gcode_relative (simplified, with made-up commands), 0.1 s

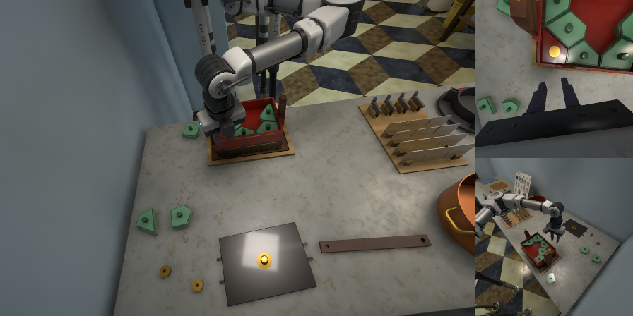R 680 -99 149, -12 -5 -99, -32 95 -1, 30. Base. Camera 1078 -57 623, -56 -2 -83, 9 99 -9

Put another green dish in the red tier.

G91 G1 X19.6 Y-18.8 Z1.1 A0.5 B-0.8 C8.7 S34.7
